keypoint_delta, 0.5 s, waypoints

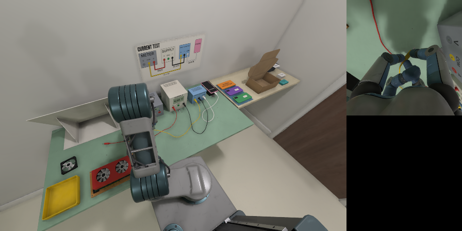R -147 682 436, 2 100 -1, 75 -1 66, 1, tips 0 -11 159, 31 0 156, 0 9 158, 24 0 99. Base. Head -28 51. Camera 738, 0 78 62, 100 0 0

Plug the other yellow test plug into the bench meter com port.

R543492511470492561467492550t500510495i500500500m500487493r500500500 B500500500 E501500
